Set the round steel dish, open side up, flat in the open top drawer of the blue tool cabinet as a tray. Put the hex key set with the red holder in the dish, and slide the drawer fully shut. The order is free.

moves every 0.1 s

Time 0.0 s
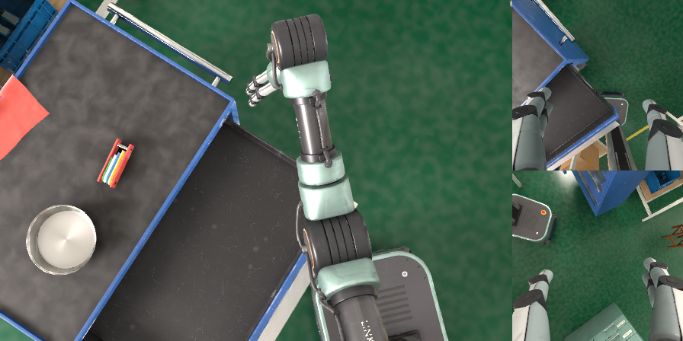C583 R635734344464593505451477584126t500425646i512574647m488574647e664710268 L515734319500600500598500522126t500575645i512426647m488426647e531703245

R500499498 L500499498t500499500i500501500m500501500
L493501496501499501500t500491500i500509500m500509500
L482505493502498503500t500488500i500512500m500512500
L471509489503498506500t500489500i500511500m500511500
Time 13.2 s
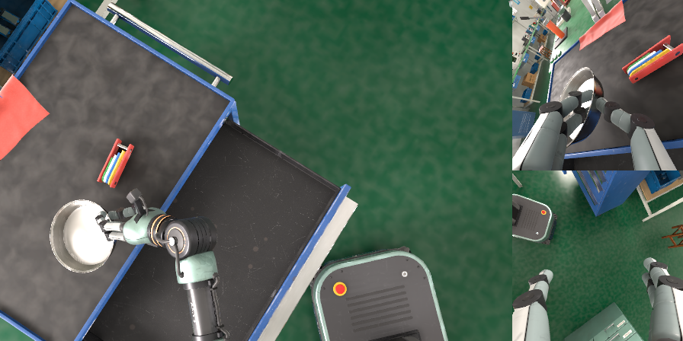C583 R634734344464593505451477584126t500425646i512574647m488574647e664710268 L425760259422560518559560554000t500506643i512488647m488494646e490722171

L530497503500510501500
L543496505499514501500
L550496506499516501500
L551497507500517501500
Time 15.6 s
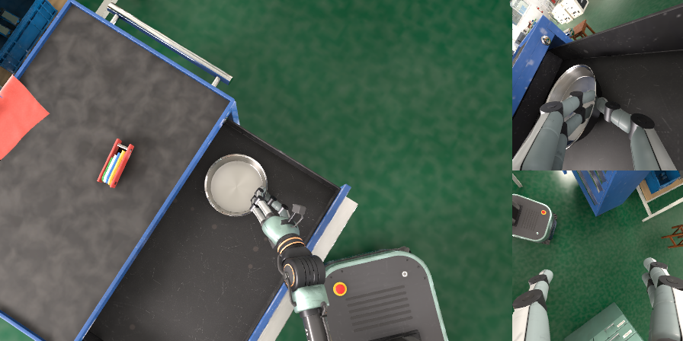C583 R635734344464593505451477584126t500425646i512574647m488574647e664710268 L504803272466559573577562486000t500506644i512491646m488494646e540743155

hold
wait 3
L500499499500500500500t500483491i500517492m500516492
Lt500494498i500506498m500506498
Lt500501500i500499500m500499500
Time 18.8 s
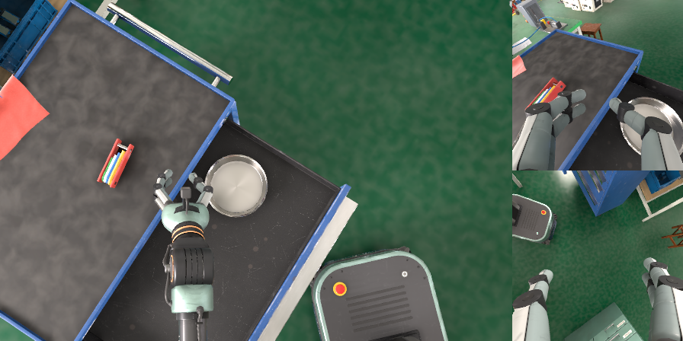C583 R635734344464593505451477584126t500425646i512574647m488574647e664710268 L457763278482565574597522505034t500526645i512475646m488475647e481709157

L451495504502496492500
L450495504502496492500
L452496503501497492500
L454496503501497492500
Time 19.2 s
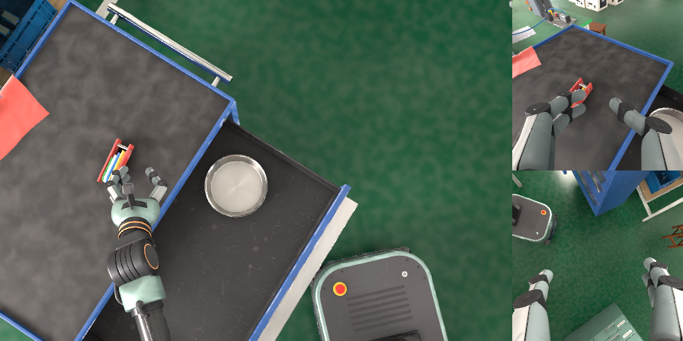C583 R634734344464593505451477584126t500425646i512574647m488574647e664710268 L435761281486566574599509510034t500526645i512475646m488475647e479708166

L459496504502497493500
L468496503502497494500
L477496502501498496500
L489498500
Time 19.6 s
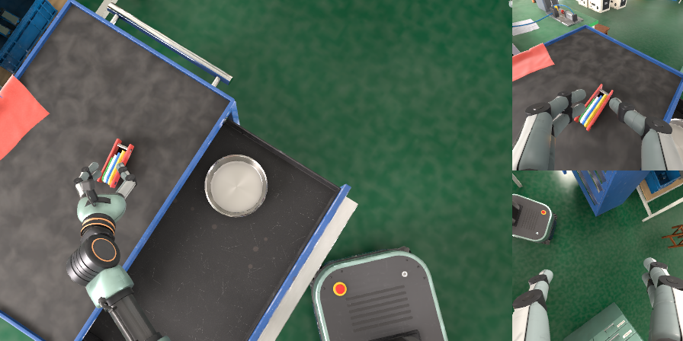C583 R634734344464593505451477584126t500425646i512574647m488574647e664710268 L422760283490565575599500513034t500526645i512475646m488475647e479710178

L497498499
L501498498
hold
hold
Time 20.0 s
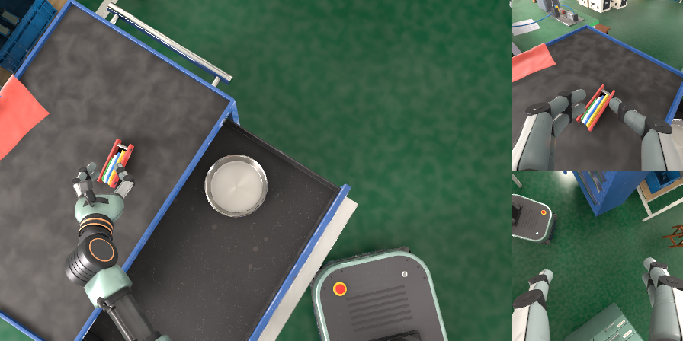C583 R635734344464593505451477584126t500425646i512574647m488574647e664710268 L421760282489565575599501514034t500526645i512475646m488475647e479709179

hold
L501504501t500509500i500491500m500491500
L501508502t500518500i500483500m500483500
L501510503t500525500i500476500m500476500
L501510503t500523500i500477500m500477500
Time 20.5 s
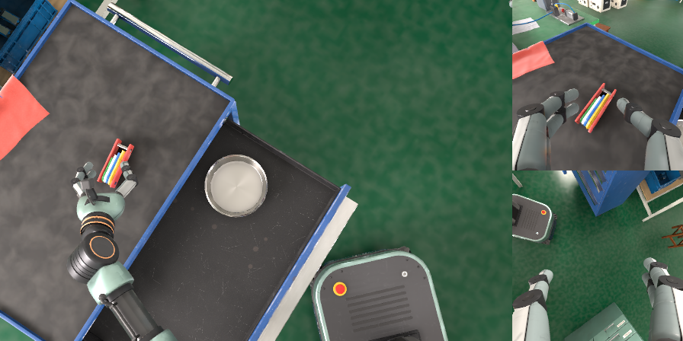C583 R634734344464593505451477584126t500425646i512574647m488574647e664710268 L421764284489565575599501514063t500541645i512461647m488461647e481711182

L502511502
L501510502
L501510502
L501509503
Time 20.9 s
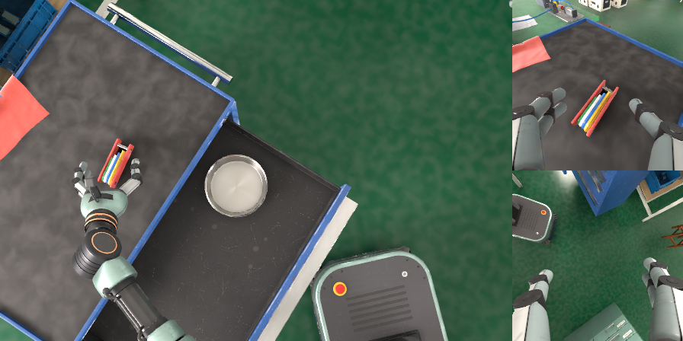C583 R634734344464593505451477584126t500425646i512574647m488574647e664710268 L421769285489565575599501514092t500555645i512446647m488446647e483713186

L501510503
L501510503
L501510502
L501510502
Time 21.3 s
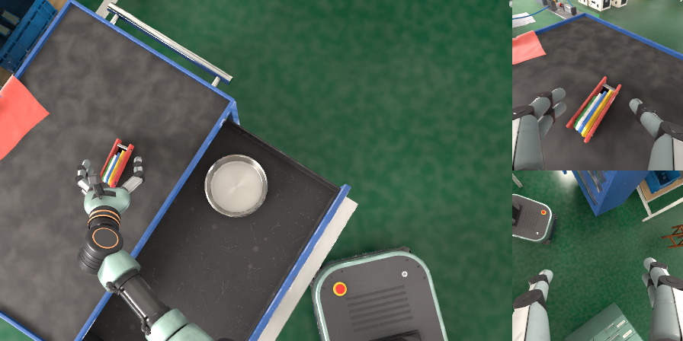C583 R634734344464593505451477584126t500425646i512574647m488574647e664710268 L421774287489565575599501513093t500556645i512446647m488446647e485714191

L501510502
L502509502
L501504501
hold
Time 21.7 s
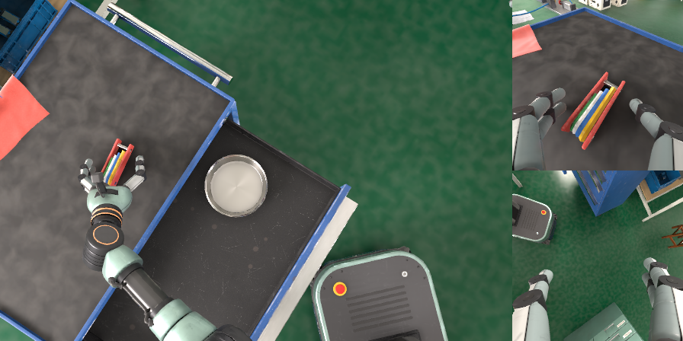C583 R634734344464593505451477584126t500425646i512574647m488574647e664710268 L421778288489565575599501514093t500556645i512446647m488446647e486714196

L502499499
hold
Lt500493500i500504500m500503500
Lt500486500i500512500m500511500
Li500512500
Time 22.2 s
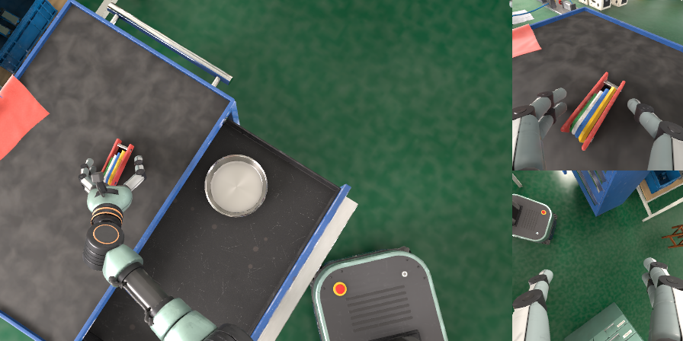C583 R634734344464593505451477584126t500425646i512574647m488574647e664710268 L421779288489565575599501514088t500553645i512447646m488447647e486714197

Li500512500m500511500
Li500512500m500511500
Lt500498500i500512500m500512500
Lt500496500i500512500m500512500
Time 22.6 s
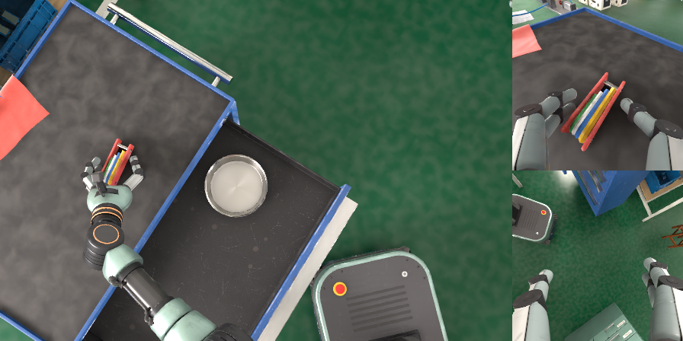C583 R634734344464593505451477584126t500425646i512574647m488574647e664710268 L421779288489565575599501514062t500542645i512464647m488462647e486714197

Lt500489500i500512500m500512500
Lt500488500i500512500m500512500
Lt500488500i500512500m500501500
Lt500495500i500505500
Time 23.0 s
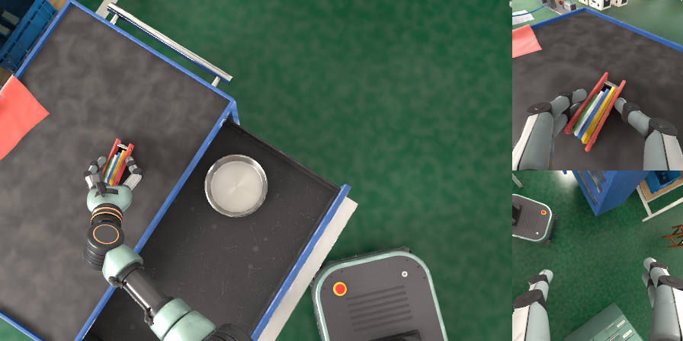C583 R634734344464593505451477584126t500425646i512574647m488574647e664710268 L421779288489565575599501514040t500531646i512478647m488471647e486714197

Lt500502500i500505500
Lt500490497i500508497m500512497
Lt500478493i500516494m500521494
Lt500468487i500522490m500527491
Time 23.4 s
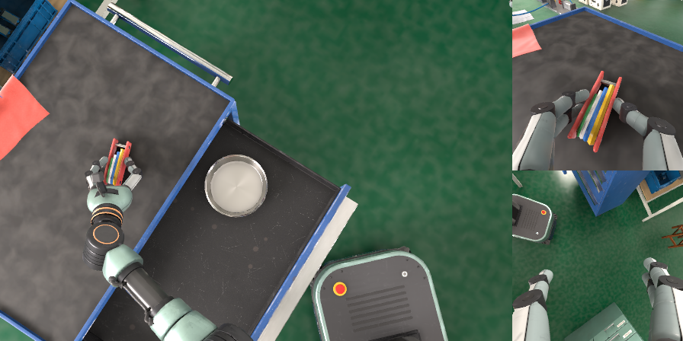C583 R634734344464593505451477584126t500425646i512574647m488574647e664710268 L421779288489565575599501514033t500528645i512481646m488476646e486714197

Lt500473490i500519492m500520494
Lt500479493i500516494m500514496
hold
Li500516495
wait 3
L502497499
hold
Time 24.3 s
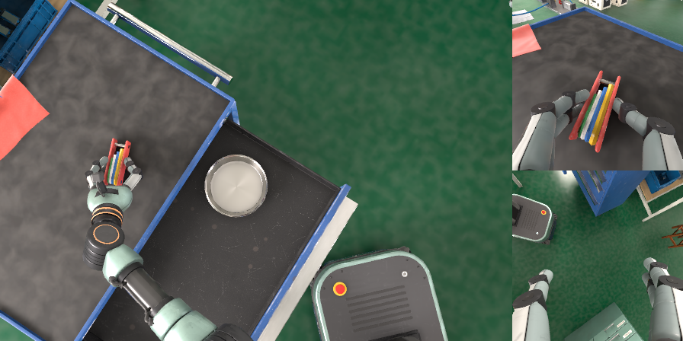C583 R634734344464593505451477584126t500425646i512574647m488574647e664710268 L421779288489565575599501514033t500528645i512481646m488476646e486714196

hold
L503483497
L506470496
L516470494
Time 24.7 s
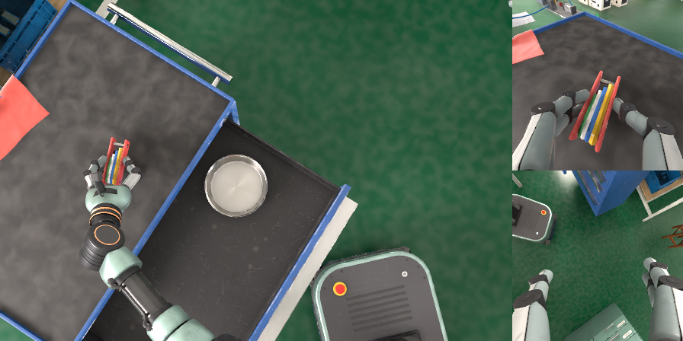C583 R634734344464593505451477584126t500425646i512574647m488574647e664710268 L421775288489565575599501514033t500528645i512481646m488476646e485714190

L528475493500499500500
L537481493t500475491i500520492m500517495
L546489493501499500500t500472489i500522491m500520494
L552496493501498499500t500471488i500523490
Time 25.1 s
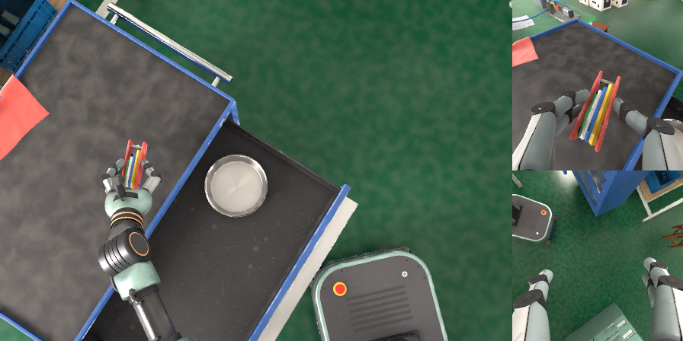C583 R634734344464593505451477584126t500425646i512574647m488574647e664710268 L436766284487566574599502516032t500528645i512481646m488476646e483714172

L556498492
L555497492501499499500
L554498491
L553499491500499500500
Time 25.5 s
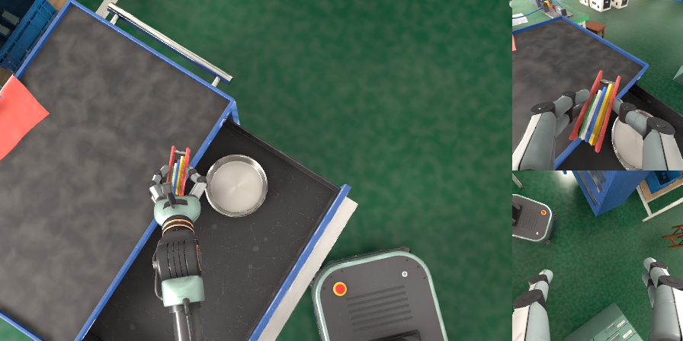C583 R634734344464593505451477584126t500425646i512574647m488574647e664710268 L460766281486565575598501518032t500528645i512481646m488476646e484714160

L554501491500498500500
L551507491
L546519492500499499500
L537531494500499499500
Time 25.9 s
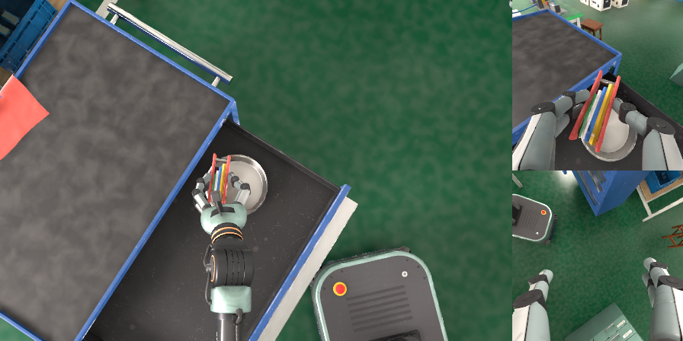C583 R634734344464593505451477584126t500425646i512574647m488574647e664710268 L479769278484565574598501520032t500528645i512481646m488476646e495723155

L523540496
L511540497
L504534498
L501522499
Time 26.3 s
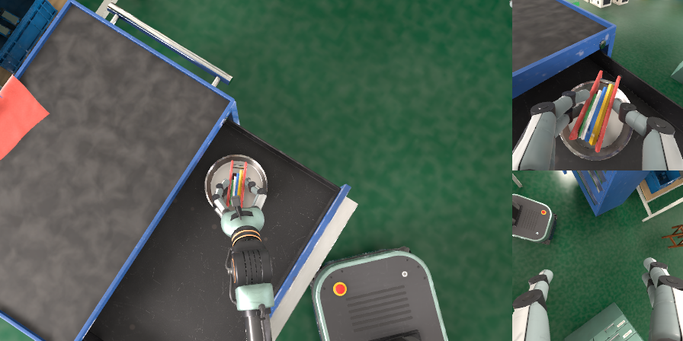C583 R635734344464593505451477584126t500425646i512574647m488574647e664710268 L487787276484565574598500521032t500528645i512481646m488476646e510734156

L500510498
hold
hold
L501498499
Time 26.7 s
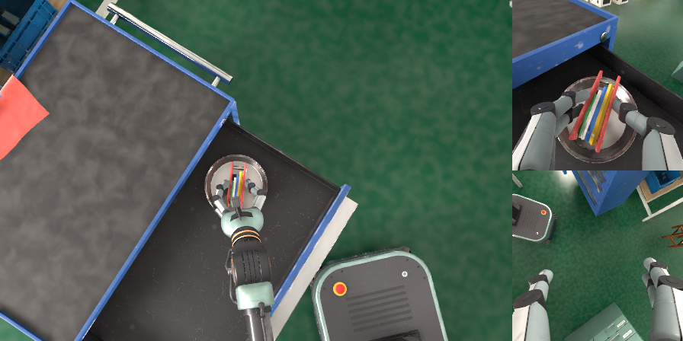C583 R635734344464593505451477584126t500425646i512574647m488574647e664710268 L487790276484565574598500520032t500528645i512481646m488476646e511735156

hold
hold
L500499500
L499499500
hold
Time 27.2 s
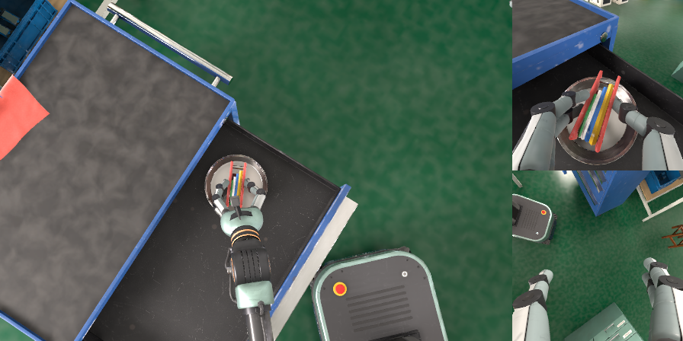C583 R635734344464593505451477584126t500425646i512574647m488574647e664710268 L487791277484565574598500521032t500528645i512481646m488476646e511735157

hold
hold
L501506499
L501514499
L500517499
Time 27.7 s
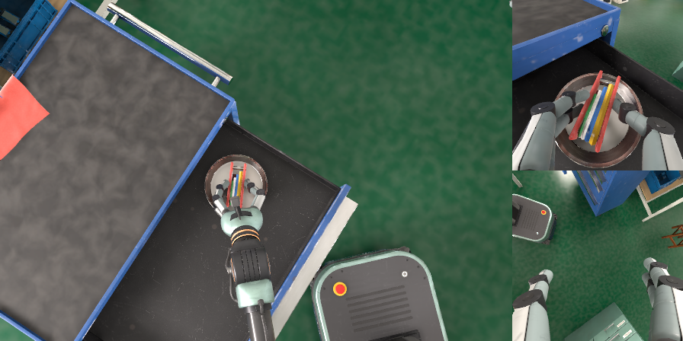C583 R635734344464593505451477584126t500425646i512574647m488574647e664710268 L487794277484565574598500521032t500528645i512481646m488476646e513736158

L500516499
L500515499
L500513499
L501507499
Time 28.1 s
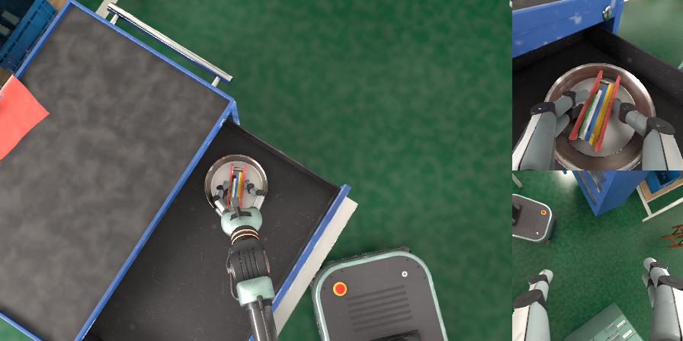C583 R635734344464593505451477584126t500425646i512574647m488574647e664710268 L487802277484565574598500521032t500528645i512481646m488476646e516738160

hold
hold
L500499499
hold
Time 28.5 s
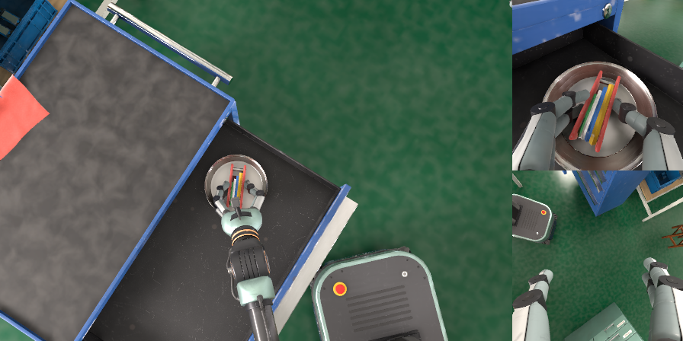C583 R635734344464593505451477584126t500425646i512574647m488574647e664710268 L487802277484565574598500521032t500528645i512481646m488476646e516738160

Lt500485496i500512496m500510498
Lt500499500i500501500m500500501
Lt500501500i500499500m500499500
Lt500502500i500497500m500497500
Lt500503500i500497500m500496500
Lt500508500i500488500m500492500
Lt500510500i500486500m500491500
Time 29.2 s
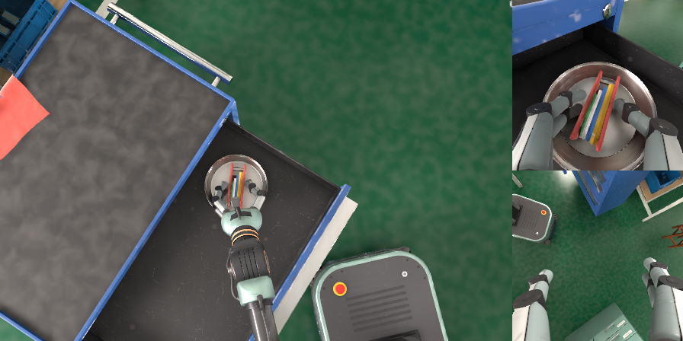C583 R635734344464593505451477584126t500425646i512574647m488574647e664710268 L487802277484565574598500521046t500534645i512473647m488470646e516738160

Lt500506500
Lt500501500
hold
L501490499
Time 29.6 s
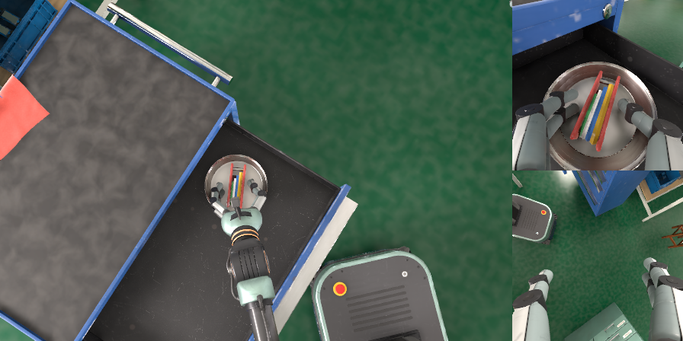C583 R635734344464593505451477584126t500425646i512574647m488574647e664710268 L487802277484565574598500521056t500538645i512464646m488465646e516738160

L501473498
L508462494500502502500
L519461487500506503500
L530466480501509505500
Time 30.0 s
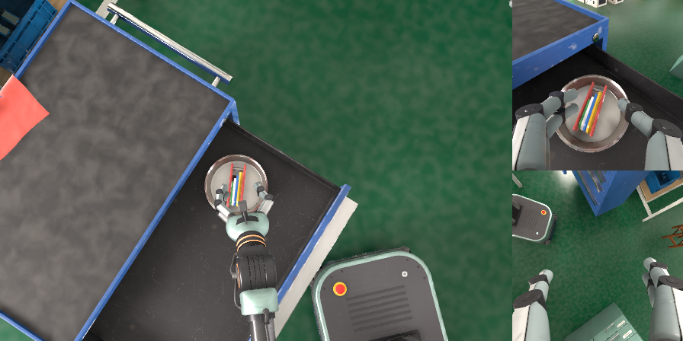C583 R634734344464593505451477584126t500425646i512574647m488574647e664710268 L492786273486565575599504515056t500538645i512464646m488464646e511734153

L538474476501511506500
L542484473501512506500
L544492472501512505500
L544497472501511505500
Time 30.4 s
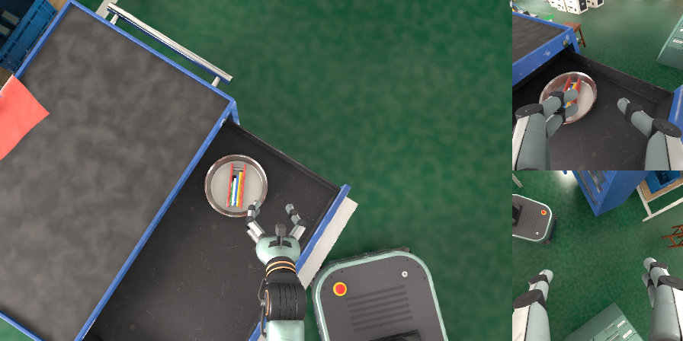C583 R635734344464593505451477584126t500425646i512574647m488574647e664710268 L511781261494563577599513498056t500538645i512464646m488464646e515730139

L544499472501510505500
L544501471501510505500
L545501471501511505500
L545501471501511505500
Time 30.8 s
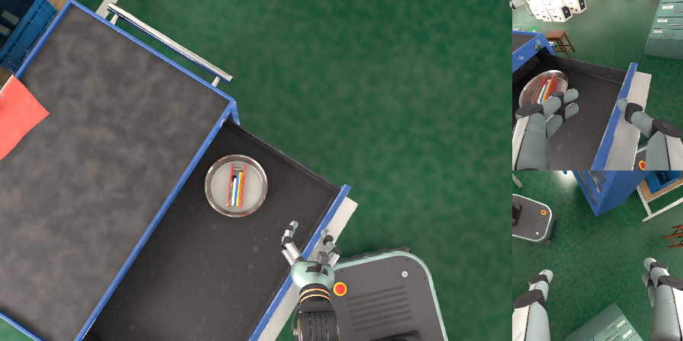C583 R635734344464593505451477584126t500425646i512574647m488574647e664710268 L530781249501562579596521483056t500538645i512464646m488464646e533728126

L544502471501511505500
L545503470501511505500
L544503472501511505500
L539511475500510505500
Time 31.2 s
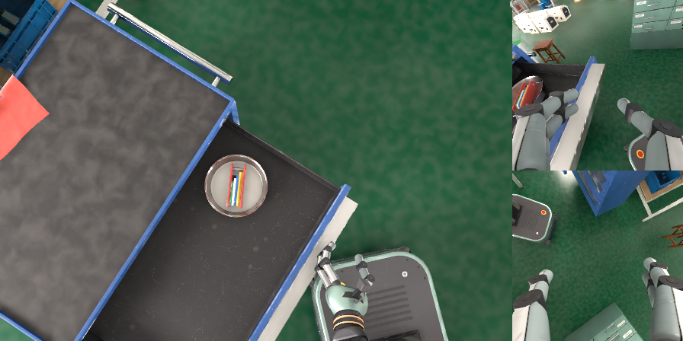C583 R635734344464593505451477584126t500425646i512574647m488574647e664710268 L549783236507561579591529469056t500538645i512464646m488464646e559720118

L529524482500508503500
L518532489500505502500
L506530495
L500520498
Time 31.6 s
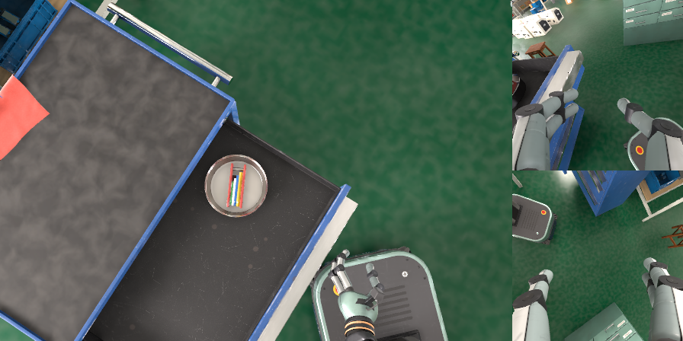C583 R635734344464593505451477584126t500425646i512574647m488574647e664710268 L556794232510561578588531464056t500538645i512464646m488464646e568719119

L499509498500501499500
hold
hold
hold
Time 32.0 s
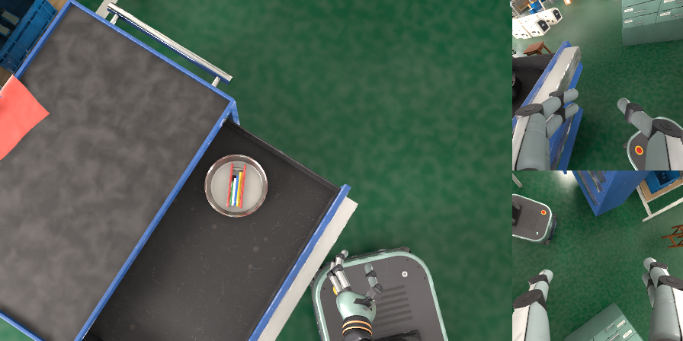C583 R635734344464593505451477584126t500425646i512574647m488574647e664710268 L555796232511561578588531464056t500538645i512464646m488464646e566720120

L494499503
L488499507
L485500508
L483500509500499500500
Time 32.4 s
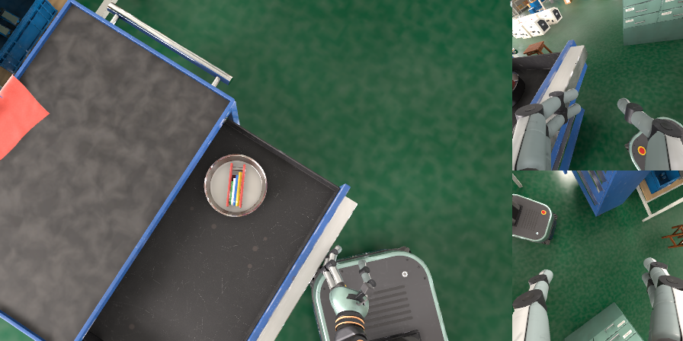C583 R635734344464593505451477584126t500425646i512574647m488574647e664710268 L551796235511561578588531464054t500538645i512464646m488469646e561723120

L479500513501497500500
L474500516501496500500m500493501
L469500519500496499500m500492501
L465500522500496499500m500491501
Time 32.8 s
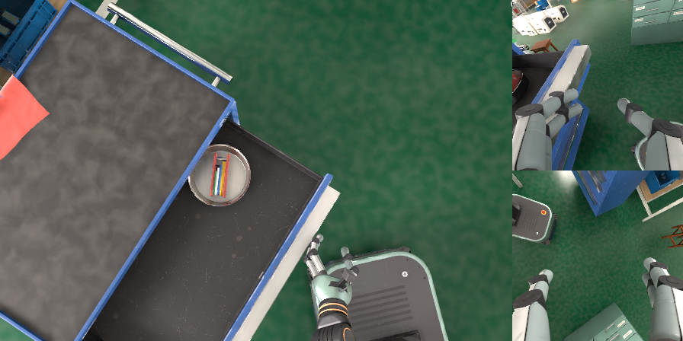C583 R635734344464593505451477584126t500425646i512574647m488574647e664709268 L542796241507561579590531468054t500538645i512464646m488470646e550727124

L463501523501495499500m500490501
L463501522501495500500m500489500
L464500522500495500500m500490500
L464500523500495499500m500491500
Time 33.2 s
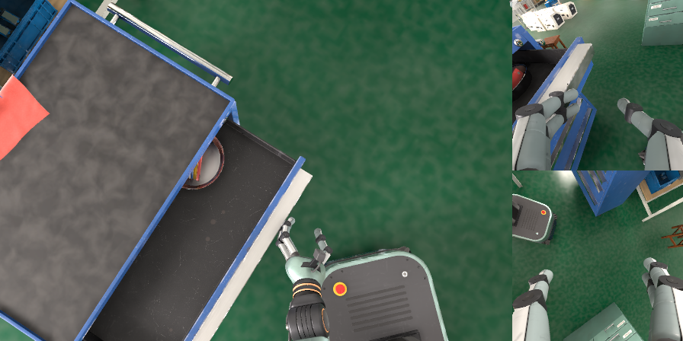C583 R635734344464593505451477584126t500425646i512574647m488574647e664710268 L526797252502561580592530475055t500538645i512464646m488466647e535732132

L464500522501495499500m500490500
L463500522501495500500
L464500522501495500500
L463500523500494500500
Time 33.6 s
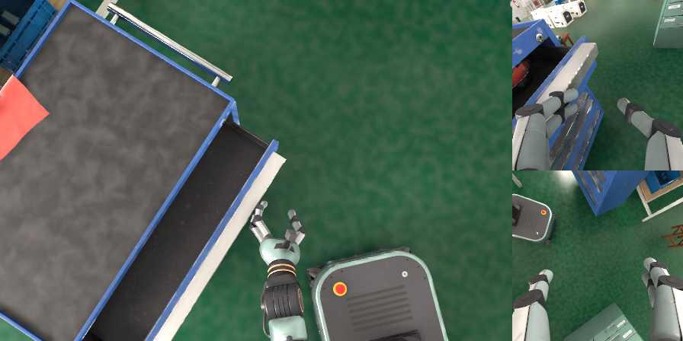C583 R635734344464593505451477584126t500425646i512574647m488574647e664710268 L509797263496559580594529483057t500538645i512464646m488462647e524735141

L464500522500494500500
L464500522501495499500m500494500
L465500522501495499500
L466501521500495500500m500495500
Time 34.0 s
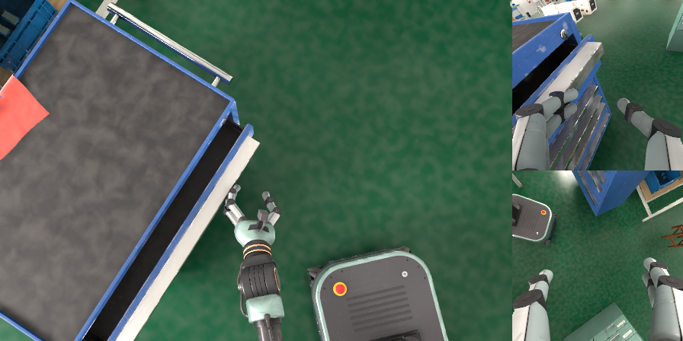C583 R635734344464593505451477584126t500425646i512574647m488574647e664710268 L494797273490559580595529491057t500538645i512464646m488462647e517736151

L470501519500496500500m500496500
L475500515500497500500
L480499511500497500500m500498500
L486499508500498500500m500498500
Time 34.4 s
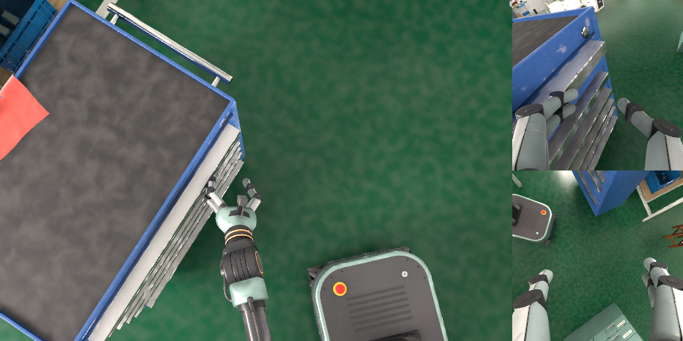C583 R635734344464593505451477584126t500425646i512574647m488574647e664710268 L484798279487559580596529495058t500538645i512464646m488460647e513737160

L493499504m500501500
Lm500504500
L501499499
Lm500503500
hold
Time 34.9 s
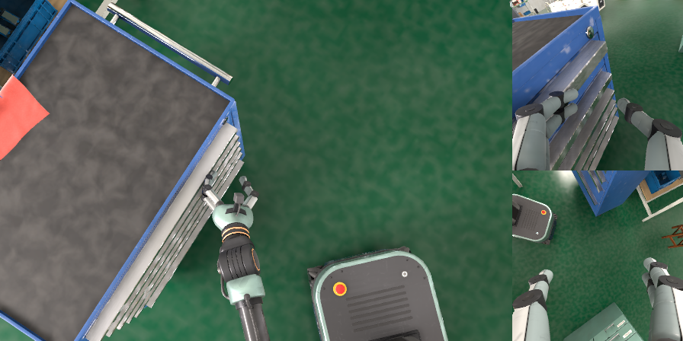C583 R635734344464593505451477584126t500425646i512574647m488574647e664710268 L482798281486559580596528496057t500538645i512464646m488463647e512737162

hold
L501499498
L502499498
hold
L501499499
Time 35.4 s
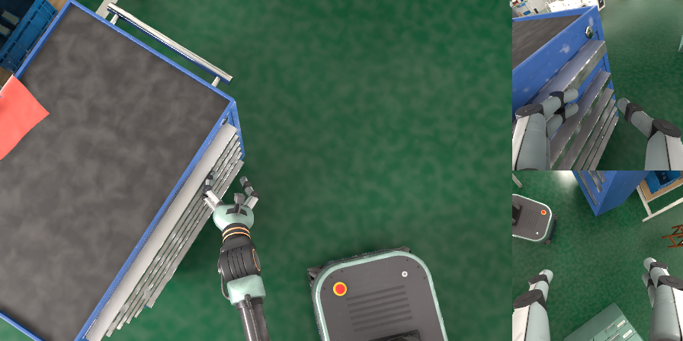C583 R635734344464593505451477584126t500425646i512574647m488574647e664710268 L483798281486559580596528496056t500538645i512464646m488464647e513737162

hold
hold
L514498490500501500500t500508500i500491500m500491500
L528495481500502500500t500517500i500483500m500483500
L534488475500503500500
